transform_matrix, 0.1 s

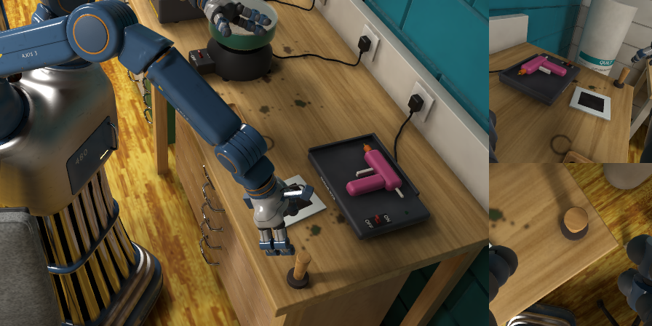R 705 -94 168, 49 9 -87, 14 -99 -3, 76, tips 0 -50 116, 15 49 117, -15 49 117. L 413 357 265, 92 -39 -8, -35 -89 29, 115, tips 0 72 116, 15 -71 117, -15 -71 117. Camera 807 -745 1051, -20 64 -74, 92 39 9
right matrix: 0.863 0.138 0.487 0.705 0.107 -0.990 0.092 -0.094 0.494 -0.027 -0.869 0.168; gripper: 0.076; thumb: 0.000 -0.050 0.116; index: 0.015 0.049 0.117; middle: -0.015 0.049 0.117
left matrix: 0.184 -0.352 0.918 0.413 0.239 -0.890 -0.389 0.357 0.954 0.290 -0.080 0.265; gripper: 0.115; thumb: 0.000 0.072 0.116; index: 0.015 -0.071 0.117; middle: -0.015 -0.071 0.117

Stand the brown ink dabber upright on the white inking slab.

right matrix: 0.877 0.120 0.465 0.716 0.105 -0.993 0.058 -0.091 0.468 -0.002 -0.884 0.156
left matrix: 0.183 -0.353 0.918 0.413 0.238 -0.890 -0.390 0.356 0.954 0.289 -0.079 0.266
